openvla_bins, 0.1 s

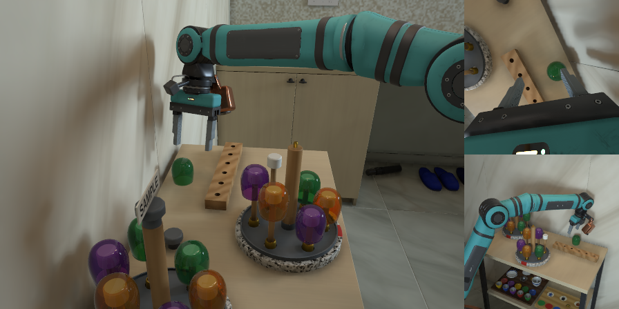R -95 -29 927, -9 96 25, -92 -18 34, 74. Camera 1316, 0 -88 -47

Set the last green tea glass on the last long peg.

123 132 134 125 126 129 172
